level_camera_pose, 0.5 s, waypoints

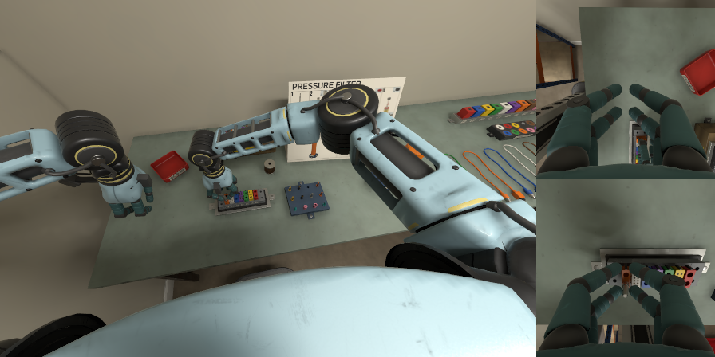R -146 541 277, 0 100 -1, 98 0 18, 9, tips 19 -13 131, 19 12 130, -19 13 131, -19 -13 131. L -319 414 181, -24 97 -4, -16 0 99, 9, tips 19 12 131, 19 -12 131, -19 -13 131, -19 12 131. Base. Head -11 58. Camera 615, 0 85 52, 100 0 0
R463635319500600499598500518009t500500500i500500500m500500500r500500500 L420603295476597496484500599009t500500500i500500500m500500500r500500500 B500500500 E500500

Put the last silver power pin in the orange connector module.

R464629319500600499598500518004t500502498i500494498m500494497r500507497 L420603295475597496484500599008t500499499m500500501
